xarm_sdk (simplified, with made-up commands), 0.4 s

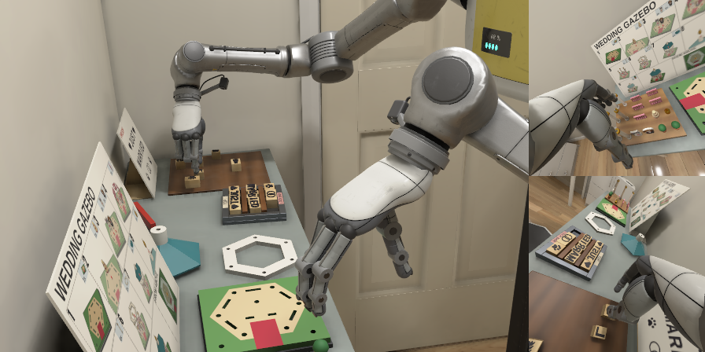R 490 -591 71, -6 -5 -100, 48 88 -7, 17, tips 15 28 134, 16 75 136, 7 47 80, -11 44 72. L 552 199 218, 0 0 -100, -100 0 0, 104, tips 9 10 133, 25 -112 135, 6 -113 135, -11 -113 131. Base. Camera 866 688 596, -36 -84 -39, -91 41 -5
right.set_servo_cartesian([489.7, -591.4, 70.6, -176.1, -1.7, 151.2])
right.set_gripper_position(138)
right.move_thumb(14.8, 27.8, 134.0)
right.move_index(16.1, 74.5, 135.7)
right.move_middle(6.7, 47.3, 79.9)
right.move_ring(-10.6, 43.7, 71.6)
left.set_servo_cartesian([551.7, 198.7, 218.2, 179.9, 0.0, -90.0])
left.set_gripper_position(850)
left.move_thumb(8.8, 9.9, 133.1)
left.move_index(24.9, -112.4, 134.9)
left.move_middle(6.5, -112.6, 135.3)
left.move_ring(-11.3, -113.2, 131.3)
base.move(0.0, 0.0, 0.0)

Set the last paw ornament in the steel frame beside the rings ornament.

right.set_servo_cartesian([503.8, -612.5, 58.3, -180.0, -0.4, 162.3])
right.set_gripper_position(134)
right.move_thumb(15.2, 27.9, 134.0)
right.move_index(15.9, 74.2, 135.7)
right.move_middle(6.6, 47.1, 79.8)
right.move_ring(-10.6, 43.7, 71.3)
left.set_servo_cartesian([552.0, 199.1, 217.8, 179.9, 0.0, -90.0])
